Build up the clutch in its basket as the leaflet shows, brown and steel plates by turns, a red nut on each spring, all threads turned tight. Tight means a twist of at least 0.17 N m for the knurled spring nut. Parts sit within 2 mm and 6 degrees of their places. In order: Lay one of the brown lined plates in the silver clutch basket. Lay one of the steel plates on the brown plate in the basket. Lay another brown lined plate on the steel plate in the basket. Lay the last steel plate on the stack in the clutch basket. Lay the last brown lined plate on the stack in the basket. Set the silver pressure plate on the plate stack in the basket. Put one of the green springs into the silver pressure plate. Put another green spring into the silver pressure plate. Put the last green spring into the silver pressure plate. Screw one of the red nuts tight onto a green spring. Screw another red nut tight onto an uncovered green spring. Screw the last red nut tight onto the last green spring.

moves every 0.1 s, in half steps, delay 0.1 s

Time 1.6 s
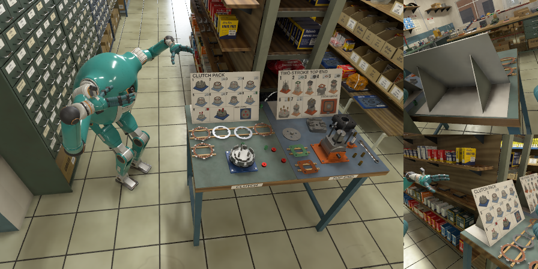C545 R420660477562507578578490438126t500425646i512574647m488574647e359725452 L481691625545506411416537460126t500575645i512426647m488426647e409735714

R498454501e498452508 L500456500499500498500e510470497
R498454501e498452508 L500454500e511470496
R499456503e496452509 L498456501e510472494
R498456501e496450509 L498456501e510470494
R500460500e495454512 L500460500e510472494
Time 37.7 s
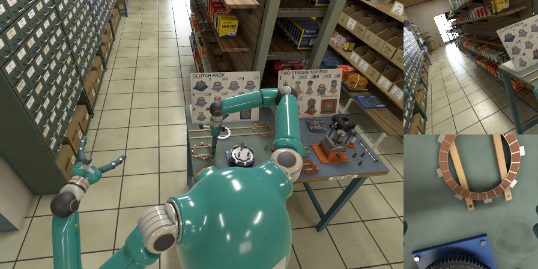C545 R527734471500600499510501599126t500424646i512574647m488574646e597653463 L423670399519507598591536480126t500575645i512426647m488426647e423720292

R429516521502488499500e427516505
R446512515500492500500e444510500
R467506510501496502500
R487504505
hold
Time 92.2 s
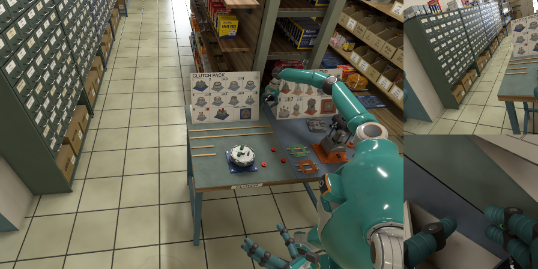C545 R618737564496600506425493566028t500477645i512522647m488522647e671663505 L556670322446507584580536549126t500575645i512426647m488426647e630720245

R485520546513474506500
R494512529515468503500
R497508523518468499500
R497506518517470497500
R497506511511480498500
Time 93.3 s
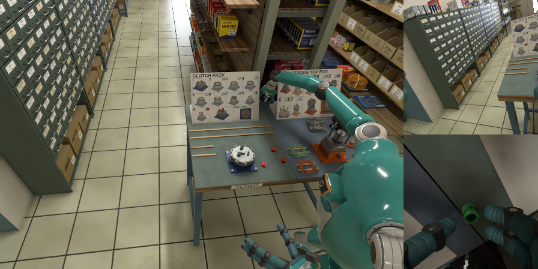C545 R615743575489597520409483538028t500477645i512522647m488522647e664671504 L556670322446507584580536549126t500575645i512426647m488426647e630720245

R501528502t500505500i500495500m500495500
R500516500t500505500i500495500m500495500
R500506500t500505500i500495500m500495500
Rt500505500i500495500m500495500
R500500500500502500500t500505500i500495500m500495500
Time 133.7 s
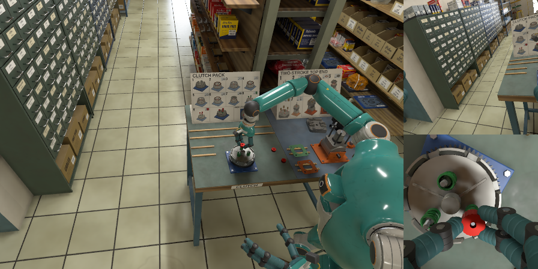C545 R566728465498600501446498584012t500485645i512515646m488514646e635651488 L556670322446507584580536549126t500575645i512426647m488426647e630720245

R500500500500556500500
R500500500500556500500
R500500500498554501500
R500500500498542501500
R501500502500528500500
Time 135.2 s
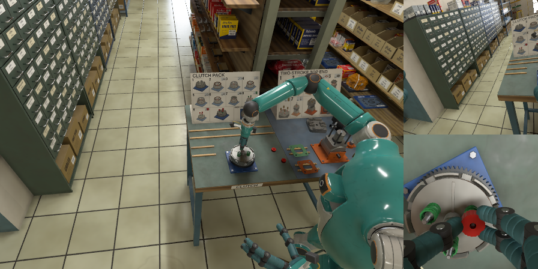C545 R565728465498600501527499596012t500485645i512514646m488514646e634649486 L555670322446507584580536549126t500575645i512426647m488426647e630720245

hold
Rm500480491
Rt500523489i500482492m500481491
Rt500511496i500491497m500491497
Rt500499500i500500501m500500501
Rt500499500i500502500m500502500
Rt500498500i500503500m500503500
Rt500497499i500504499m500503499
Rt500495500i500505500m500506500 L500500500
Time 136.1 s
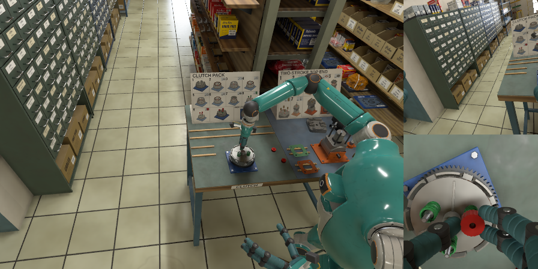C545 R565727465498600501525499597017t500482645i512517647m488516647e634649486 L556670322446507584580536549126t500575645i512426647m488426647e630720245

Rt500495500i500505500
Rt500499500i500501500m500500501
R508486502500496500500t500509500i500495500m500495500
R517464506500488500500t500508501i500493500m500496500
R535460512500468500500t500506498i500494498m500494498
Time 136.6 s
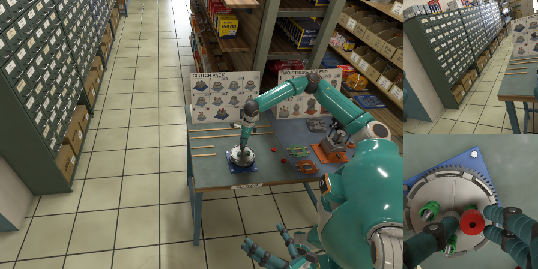C545 R566727465498600501524499597023t500480645i512520647m488519647e635648486 L556670322446507584580536549126t500575645i512426647m488426647e630720245

R558474517499442498500t500509496i500491497m500490497
R571490519499428498500t500506497i500494498m500493498
R573498522499424498500t500497500i500502500m500502500e566496534
R573502522499424498500t500487503i500511502m500511502e568496530
R572502521499424498500t500486503i500513502m500513502e569500527
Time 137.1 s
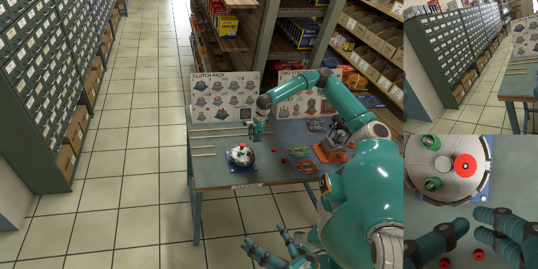C545 R581721470498600501473499596005t500489643i512511644m488511645e650645494 L556670322446507584580536549126t500575645i512426647m488426647e630720245

R575502521499424498500t500490502e570504524
R575504521501424497500e569502520
R573506522501424497500
R572506521499424498500
R569520520498424497500
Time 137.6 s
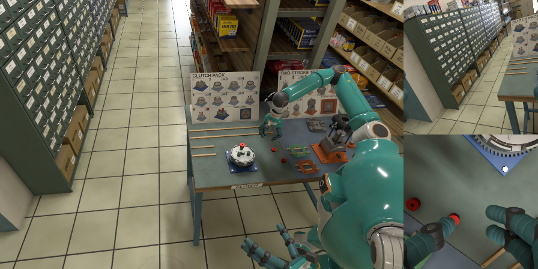C545 R601722475498600500417499555031t500475646i512523646m488523647e670646501 L556670322446507584580536549126t500575645i512426647m488426647e630720245

R564536518501424497500
R545552513501424497500
R527564507499424498500
R511564503499434498500
R503556501500450500500e482508501
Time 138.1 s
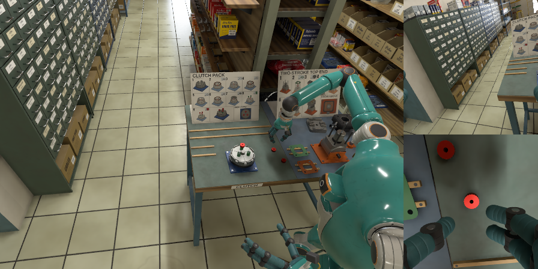C545 R615733479500600500401500488032t500475646i512524646m488524647e682650503 L556670322446507584580536549126t500575645i512426647m488426647e630720245

R500536500500470500500e487504501
R500514500
hold
hold
hold
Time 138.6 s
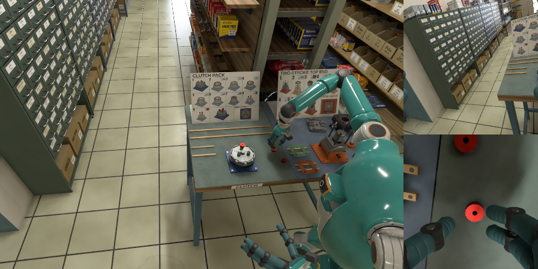C545 R616741479500600500407500464032t500475646i512524646m488524647e679652504 L556670322446507584580536549126t500575645i512426647m488426647e630720245

hold
R496522500501500502500
R493544500t500505500i500496500m500496500
R496544500m500495500
R498530501t500505500i500496500m500495500
R500516500t500505500i500496500m500495500
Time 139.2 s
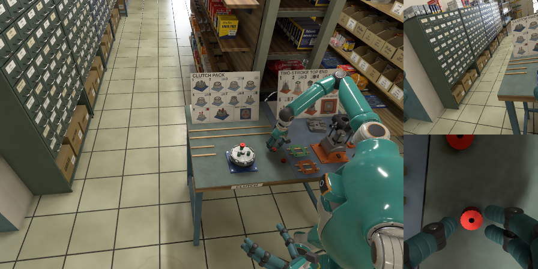C545 R615748479499600500407500464026t500478646i512521646m488521647e676654504 L556670322446507584580536549126t500575645i512426647m488426647e630720245

Rt500505500i500496500m500495500
Ri500496500
Rt500502499i500499500m500498499
R500496500t500504498i500499499m500497498
R500474500500492500500t500505498i500498499
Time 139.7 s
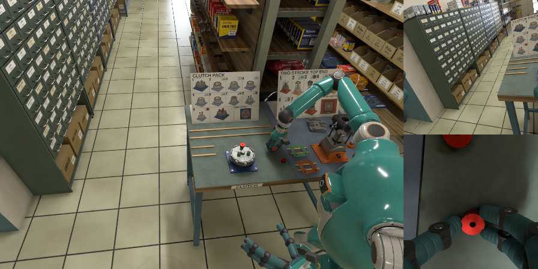C545 R615750479499600500407499464017t500483646i512517647m488517647e675655504 L556670322446507584580536549126t500575645i512426647m488426647e630720245

R500446500500480500500t500505498m500496499
R500422500500448500500t500505498i500497499m500495499
R497408499500418500500
R483406494499404498500t500505498i500496499m500494498
R465414483499400498500t500506498e479474491
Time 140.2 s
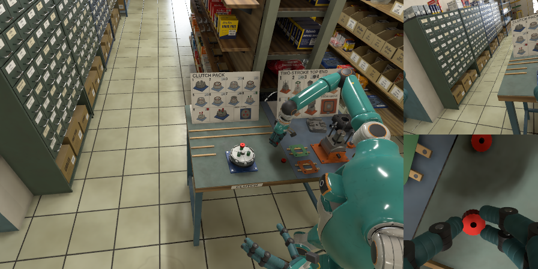C545 R615734479499600500426499433016t500484645i512517646m488517647e681650503 L556670322446507584580536549126t500575645i512426647m488426647e630720245

R440438472499398498500t500507498i500495499m500493498e446476490
R422464465500398500500
R414486460502398499500m500493498
R410494457500398500500i500495498
R410498457499400498500
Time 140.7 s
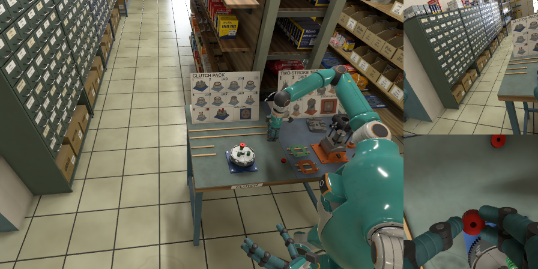C545 R598719472499600500511500401015t500484645i512516646m488516646e666647500 L556670322446507584580536549126t500575645i512426647m488426647e630720245

R409500455500398500500e404510466
R409500455500398500500e410510460
R410500457498400501500e415516457
R411502459498402501500e417520453
R418508462500406500500e424522452
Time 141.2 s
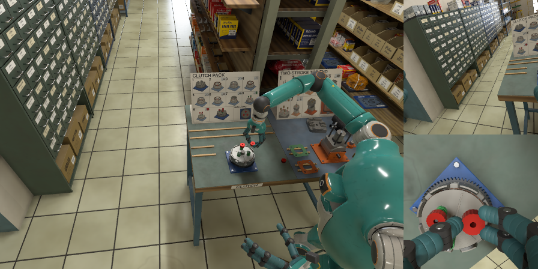C545 R574719460501600499587499450015t500484645i512516646m488516646e640650491 L556670322446507584580536549126t500575645i512426647m488426647e630720245

R439514471501428502500e446522462
R465520483501454502500e471518478
R487514494499478503500
R497508499t500505498i500497499m500495498
hold
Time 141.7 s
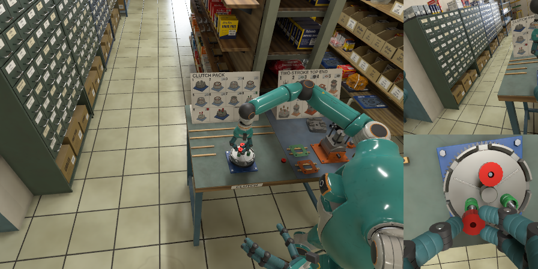C545 R560723454501600499600499505015t500484645i512516646m488516646e628655482 L556670322446507584580536549126t500575645i512426647m488426647e630720245

hold
hold
R501504502501500502500
R503508505504500502500
R503510505504500502500
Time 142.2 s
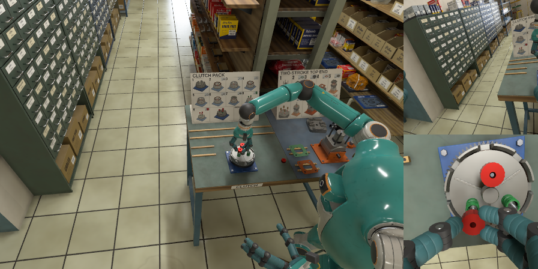C545 R560723454500600499600500505015t500484645i512516646m488516646e628655483 L556670322446507584580536549126t500575645i512426647m488426647e630720245

R501510502
R500510500
R500510500
R500506500
hold
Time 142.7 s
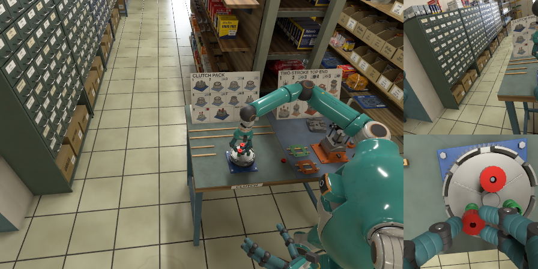C545 R560726454499600501600501505015t500484645i512516646m488516646e628656483 L556670322446507584580536549126t500575645i512426647m488426647e630720245

hold
R501502502498544501500t500507498m500494499
R501502502499588503500t500508497i500495499m500493498e502492499
R501502502499604503500
R502502503498606501500t500509496m500493497
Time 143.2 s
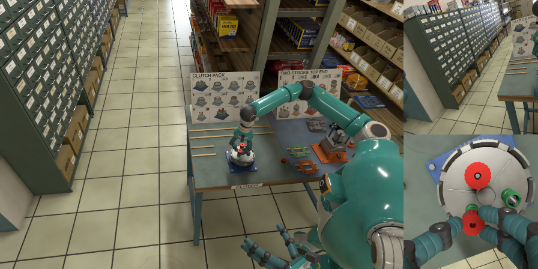C545 R560726455498600501593502464015t500484645i512516646m488516646e629656483 L556670322446507584580536549126t500575645i512426647m488426647e630720245

R504502502498608501500t500508497i500496499m500494498e502490499
R504502502498608501500m500493498
R504500502499608503500t500510497i500495498m500492498
R503500501501608502500t500511496i500494498m500491497e501486497
R504502500500606500500
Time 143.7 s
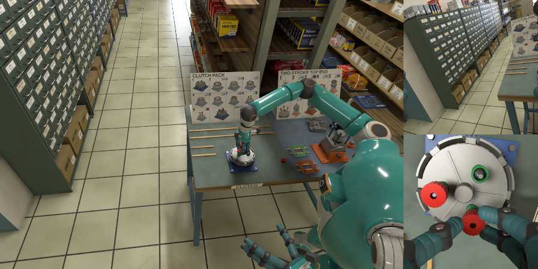C545 R561726455498600501520501402014t500484645i512515646m488516646e629654483 L556670322446507584580536549126t500575645i512426647m488426647e630720245

R504502500498606501500t500509496e501486497
R504502500499606503500m500492497
R503502498499606503500t500508497i500495498
R503500498498608501500e499486494
R503500498498608501500t500509497i500494498m500491497
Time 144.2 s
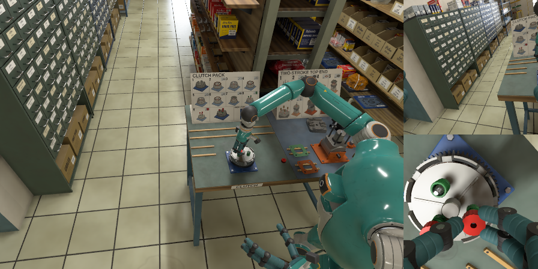C545 R561726455498600501429499429014t500485645i512516646m488516646e629651482 L556670322446507584580536549126t500575645i512426647m488426647e630720245

R503502498501606502500i500493498m500490497
R502500496499606503500t500510496e498486492
R501500497498608501500t500509496
R501502497498608501500e496484489
R499502498499608503500
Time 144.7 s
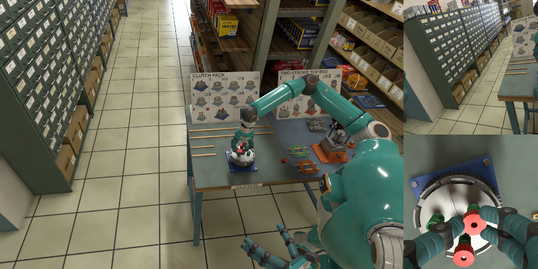C545 R561726454499600501402498521014t500485645i512516646m488517647e629647480 L556670322446507584580536549126t500575645i512426647m488426647e630720245

R499500498499606503500t500508497
R499500498498606501500e496486489
R500502500498608501500
R500500500499608503500
R498500501501606502500e496482486
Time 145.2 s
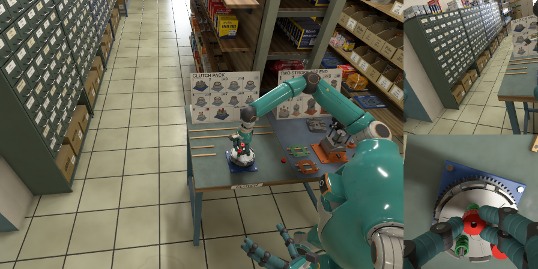C545 R561726454498600501465499594014t500485645i512516646m488516647e628643477 L555670322446507584580536549126t500575645i512426647m488426647e630720245

R498502501500606500500
R498502501499608503500t500508497i500494498m500492497e495482484
R499500503499608503500
R499500503499598503500t500506498i500496499m500494498
R501502502500560500500t500502499i500499499m500498499
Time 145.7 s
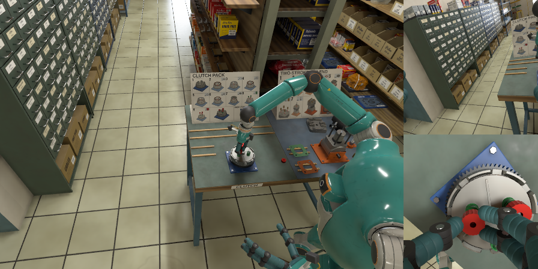C545 R560726454498600501559500581014t500484645i512515646m488515646e626639474 L556670322446507584580536549126t500575645i512426647m488426647e630720245

R501500502500510500500t500499500i500501500m500501500
R502500499500454500500t500499500i500503500m500503500e499502503
R502502499502412499500t500498500i500504500m500504500
R502500499501394497500t500498499i500504500m500504500
R502498499501390497500t500498499i500502500m500503500e504516514
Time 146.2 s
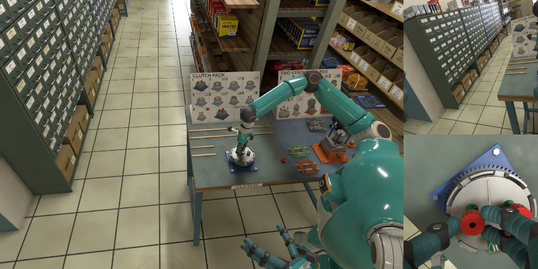C545 R561726454499600501535499594021t500481646i512519646m488518646e626639474 L556670322446507584580536549126t500575645i512426647m488426647e630720245

R503500501501390497500t500498500
R504502500501390497500i500501500
R502500499499390498500e504514511
R501500502499390498500t500499500
R501500502502390499500
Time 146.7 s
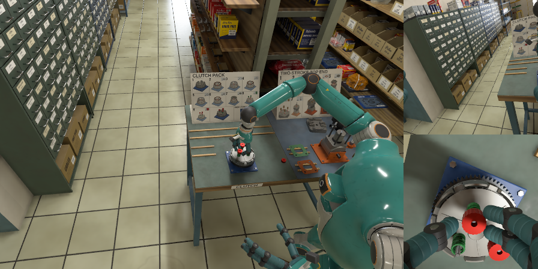C545 R561726454499600501438498579025t500479645i512521646m488521646e628644478 L556670322446507584580536549126t500575645i512426647m488426647e630720245

R503502501502390499500e503512510
R501500502501390497500
R499500503501390497500
R499500503501390497500e501512506
R499500503501392497500
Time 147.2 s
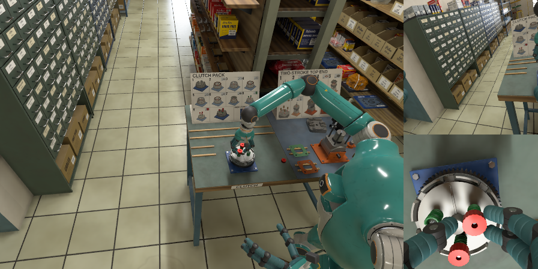C545 R562726454498600501401499488026t500478645i512521646m488521646e629648481 L556670322446507584580536549126t500575645i512426647m488426647e630720245

R499500503501390497500
R499502503501390497500e503512505
R497500502502390499500
R497500499502390499500
R500504500501390497500e499512503
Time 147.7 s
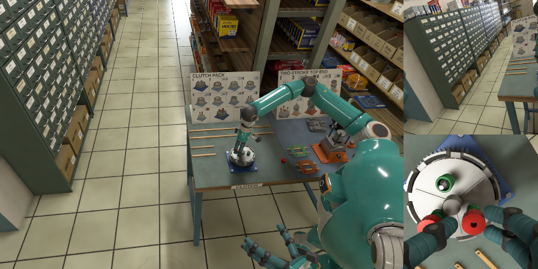C545 R561726455498600501459500409026t500478645i512521646m488521646e629651482 L556670322446507584580536549126t500575645i512426647m488426647e630720245

R497500502501390497500
R496498500501390497500
R499502498501390497500e497510502
R499500498502390499500
R497500499502390499500
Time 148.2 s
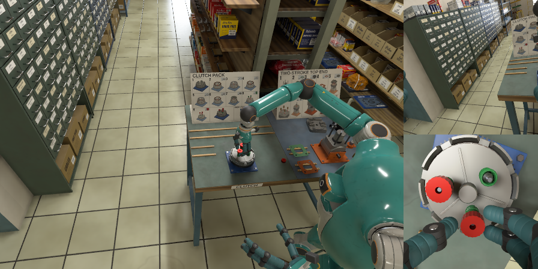C545 R561727455498600501556502417026t500478645i512521646m488521646e629654483 L555670322446507584580536549126t500575645i512426647m488426647e630720245

R499500498501390497500e498508501
R498500497501392497500t500503500i500497500m500496500
R498500497501390497500t500504500i500496500
R501500497501398497500m500496500e500506500
R502500499500436500500i500499500m500498500
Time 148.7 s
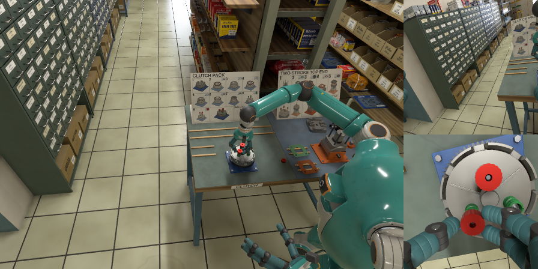C545 R560726454499600501600501504020t500481645i512518646m488518646e628657483 L556670322446507584580536549126t500575645i512426647m488426647e630720245

R499500498500476500500t500509497i500494498m500493498
R500502500500496500500t500515494i500490497m500489496
Rt500510496i500493498m500492497
R500500500500508500500
R501500502500546500500t500507497m500494498
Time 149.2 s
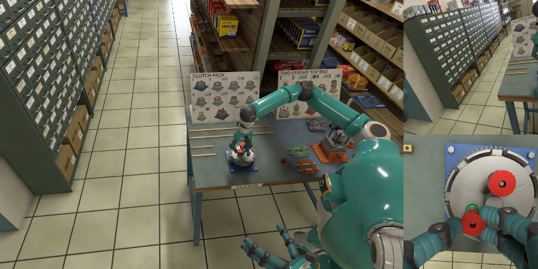C545 R560726454498600501597501523015t500484644i512516646m488515646e628657483 L556670322446507584580536549126t500575645i512426647m488426647e630720245

R499500503498588501500t500507498i500495499e502492499
R500500504499606503500m500495499
R500500504501610502500
R502500503498610501500t500508497i500495498m500494498e502490499
R502500503498610501500
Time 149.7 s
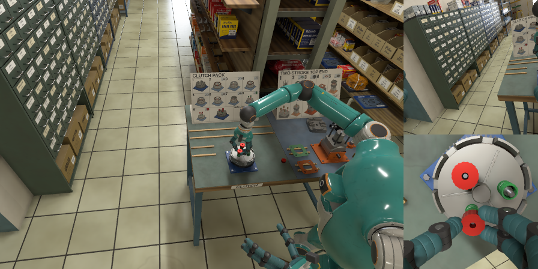C545 R560726455499600501582502443015t500484645i512516646m488516646e628656483 L556670322446507584580536549126t500575645i512426647m488426647e630720245

R504500502499610503500t500507498
R504500502501610502500t500506498i500496499m500494498e502486499
R504500502498612501500i500497499m500495498
R504500502498612501500t500505498e501486497
R504500502498610501500
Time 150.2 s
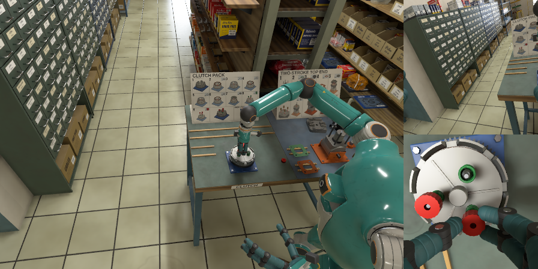C545 R561726455498600500493500400015t500484645i512516646m488516646e629653483 L556670322446507584580536549126t500575645i512426647m488426647e630720245

R504500500501610502500t500504498
R504500500501612502500e501486495
R503500501498610501500i500495499m500493498
R502500499498610501500t500505498m500492497e499484494
R502502499498612501500t500506498i500494498m500491497
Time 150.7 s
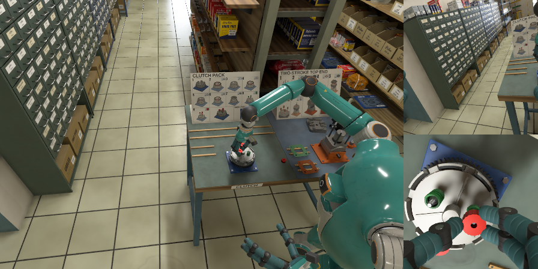C545 R561726455498600500411499454015t500484644i512516646m488517646e629650482 L556670322446507584580536549126t500575645i512426647m488426647e630720245

R502500499501612502500
R502500499501610502500e499482491
R502500499499610503500
R502500499498612501500m500493498e498484489
R502500499498610501500
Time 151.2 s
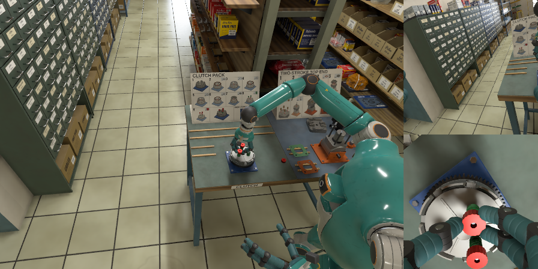C545 R561727454498600501415498553014t500484644i512516646m488516646e628646480 L556670322446507584580536549126t500575645i512426647m488426647e630720245

R500500500498610501500e497482488
R500502500499612503500
R501500502501610502500t500505499i500495499
R501500502500610500500i500496499m500494498e496482486
R501500502498610501500t500505498m500495498
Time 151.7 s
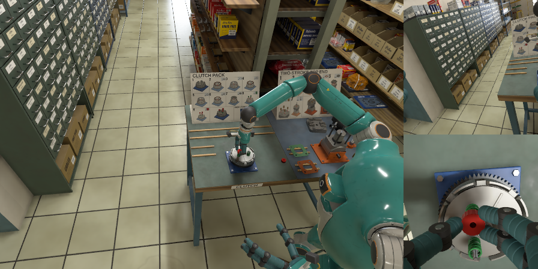C545 R561726454498600501501499600015t500484645i512515646m488515646e627642477 L555670322446507584580536549126t500575645i512426647m488426647e630720245

R500502500498610501500t500505498i500498499m500496499
R500502500500604500500t500503499i500499499m500498499e494482482
R501500502500562500500t500501500i500499500m500499500
R502500499500510500500t500499500i500501500m500501500
R502502499502454499500t500498500i500502500m500502500
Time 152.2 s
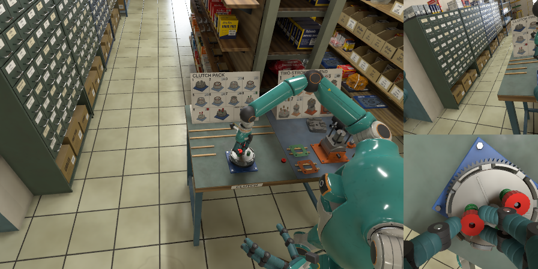C545 R560726454498600500571501571016t500482645i512515646m488516646e626638473 L555670322446507584580536549126t500575645i512426647m488426647e630720245

R503502498502412499500t500497500i500504500m500504500
R502500499502394499500t500497500e505514513
R503500501501390497500
R502500499501390497500i500502500m500502500
R503502501499392498500e505516513
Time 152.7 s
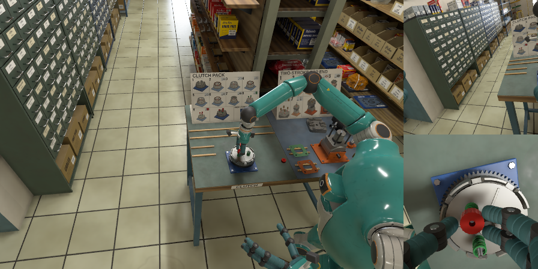C545 R561727454499600501495499600024t500478645i512519646m488519646e627641476 L556670322446507584580536549126t500575645i512426647m488426647e630720245

R501500502499392498500
R501500502502390499500m500501500
R501502502502390499500e502514511
R501500502501390497500
R501498502501390497500
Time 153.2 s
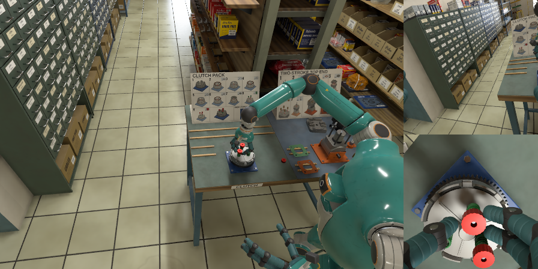C545 R561727454498600501412498548026t500478645i512521646m488521646e628646479 L556670322446507584580536549126t500575645i512426647m488426647e630720245

R499498503499390498500e504510507
R499500503501390497500
R499502503502390499500
R498502501502390499500e501514506
R498500501501390497500
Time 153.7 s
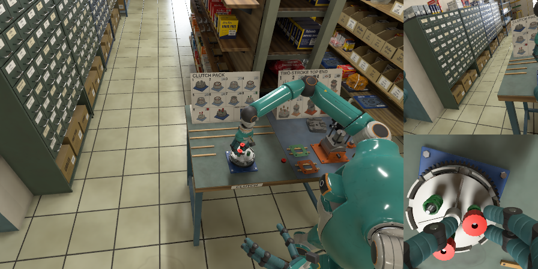C545 R562727455498600501414499450026t500478645i512521646m488521646e629650482 L556670322446507584580536549126t500575645i512426647m488426647e630720245

R498500501501390497500
R498502501501390497500e499510503
R497500502502390499500
R496500500502390499500
R497500499501390497500e499510503
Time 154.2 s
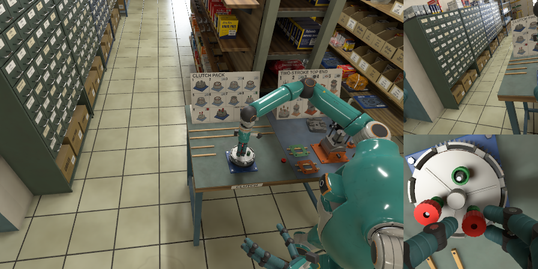C545 R561727455498600501498501400026t500478645i512521646m488521646e629653483 L556670322446507584580536549126t500575645i512426647m488426647e630720245

R499500498501390497500
R499500498501390497500
R499500498501390497500e500506500
R498500497499390498500
R498500497500390500500t500504500i500497500m500496500
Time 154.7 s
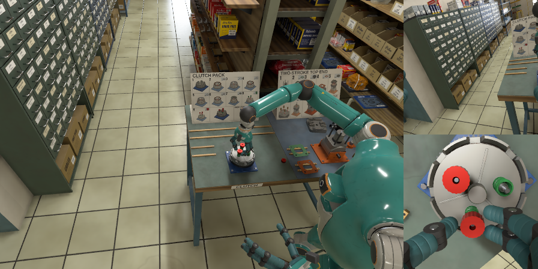C545 R560727455499600501584501446026t500478645i512521646m488521646e628656483 L556670322446507584580536549126t500575645i512426647m488426647e630720245

R499502498502390499500t500505500i500496500e499508503
R499500498502396499500t500504500m500496500
R501500497502436499500t500502499i500499500
R502500499500476500500t500508497i500495498m500494498
Rt500513495i500492497m500491497
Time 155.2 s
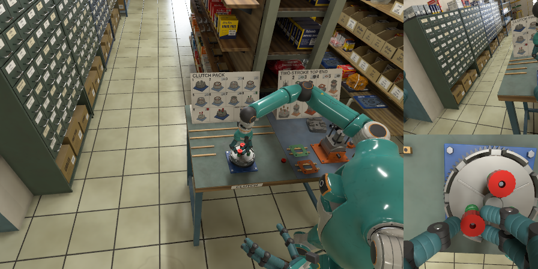C545 R560727454498600501597501523018t500482645i512518646m488517647e628658484 L556670322446507584580536549126t500575645i512426647m488426647e630720245

Rt500509497i500494498m500494498
R500500500500508500500
R501500502500546500500i500496499e501492497
R502500503498588501500t500507497
R502500503498606501500
